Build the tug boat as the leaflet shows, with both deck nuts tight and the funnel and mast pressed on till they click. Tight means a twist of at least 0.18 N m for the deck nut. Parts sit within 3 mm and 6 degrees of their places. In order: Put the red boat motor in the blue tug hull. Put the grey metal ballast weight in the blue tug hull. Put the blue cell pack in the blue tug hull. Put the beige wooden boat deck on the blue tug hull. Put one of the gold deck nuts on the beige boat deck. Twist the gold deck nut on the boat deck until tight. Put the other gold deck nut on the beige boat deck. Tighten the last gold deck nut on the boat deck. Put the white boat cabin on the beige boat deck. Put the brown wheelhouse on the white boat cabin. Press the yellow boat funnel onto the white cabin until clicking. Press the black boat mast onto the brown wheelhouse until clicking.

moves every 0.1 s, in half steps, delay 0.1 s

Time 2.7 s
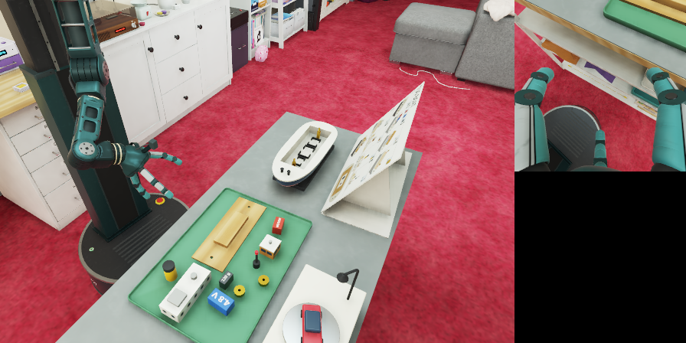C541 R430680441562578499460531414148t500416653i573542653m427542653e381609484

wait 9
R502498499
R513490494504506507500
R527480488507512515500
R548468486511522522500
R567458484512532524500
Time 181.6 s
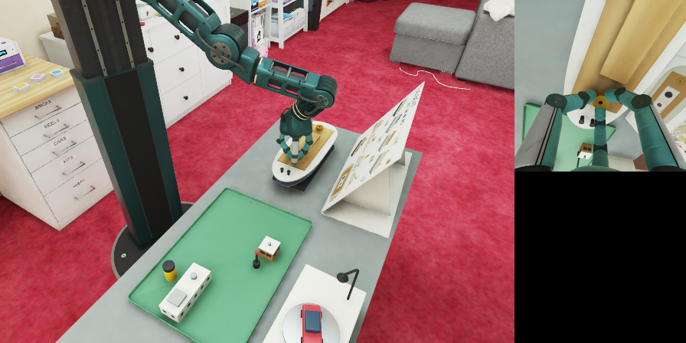C541 R530662451503600497574496433018t500484651i514508652m484509652e481582457

R499500496502620499500i465482472
R497500497502620499500i465482472m536480470
R497500497502620499500i465482472
R496500498499620498500t500526484i465482472
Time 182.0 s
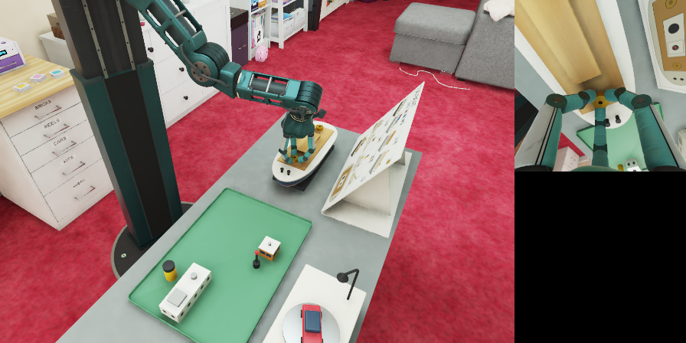C541 R530662451500600496498496400018t500484651i514508652m484509652e468593457

R494500499499616498500i466482473
R496500501500610497500i466482472m536479469
R502500499500602497500t500529483i464482472m534481473
R502500496499594498500i463481471m531483475
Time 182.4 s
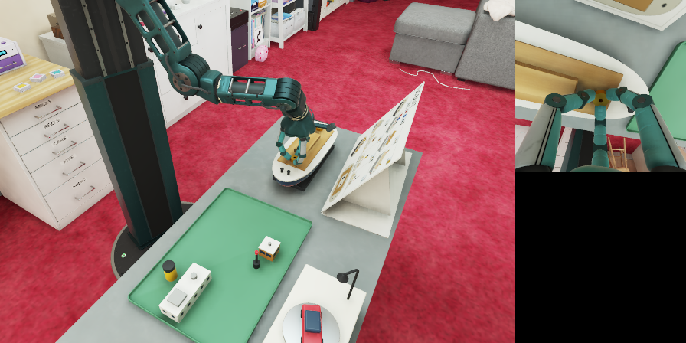C541 R530661451497600497425496434018t500483652i516509652m487507651e456602462

R501500494499588498500t500527483i462480470
R498500494499584498500t500526484i461479470m531483475
R496500495499570498500i461479470m532483475
R496502501500540500500i463480470m535481472
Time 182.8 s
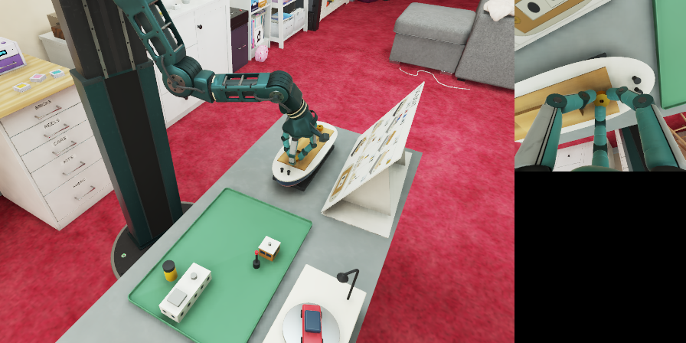C541 R530661450497600499400496491018t500484651i516509652m484509651e451604466

Rt500527483i464481471m535481472
R502502499i465482472m533482474
Ri465482471m533482474
Rt500519491i477488486m521489487
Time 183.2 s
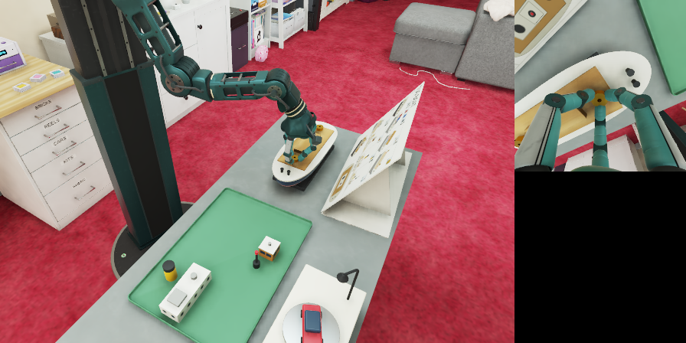C541 R530661451497600500400497508018t500482652i514508652m486508651e450605467

Rt500503499i496498498m504498498
R502500499t500499500i501500500m499500500
Rt500499500i501501500
Rt500499500i501501500m499501500
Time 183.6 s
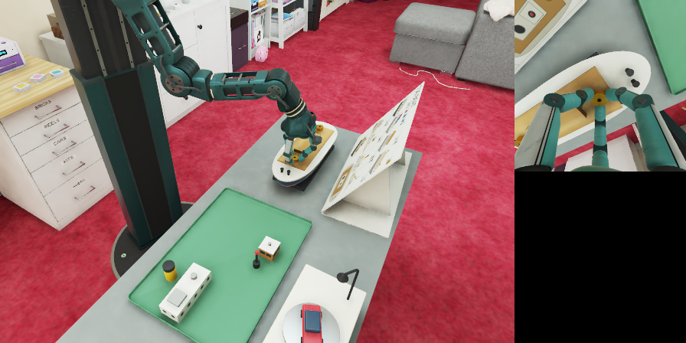C541 R530661450497600500400497508022t500479653i516509653m484509652e450605467

R502500499500502500500t500498499i502501499m499501499
Rt500494500i506503500m495503500
Rt500494500m494503500
Rt500497500m495503501
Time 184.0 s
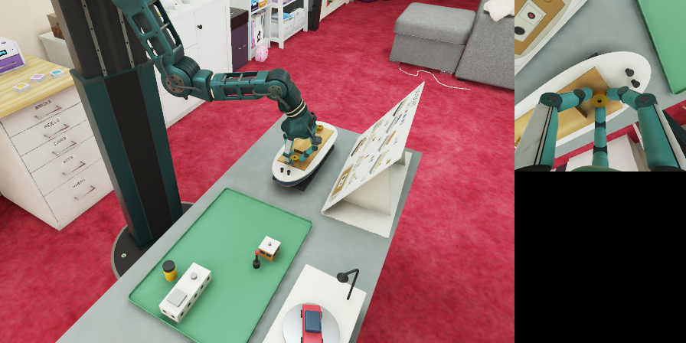C541 R530661450496600500400497509030t500476652i519511652m481511651e450605467

hold
R500492500t500501500m499500501
R500470500
R500460500
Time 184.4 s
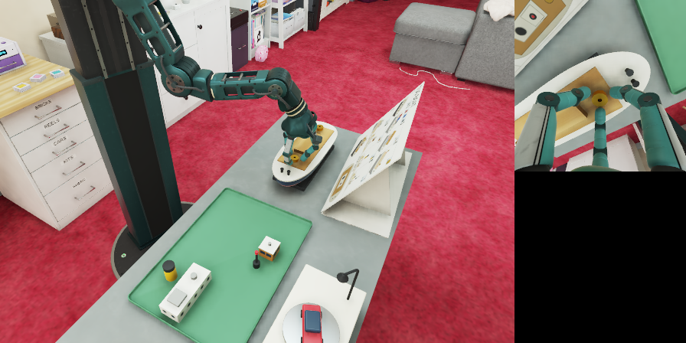C541 R530660450497600500400497509036t500474652i522513653m477513652e450605467

R500474500
hold
hold
hold
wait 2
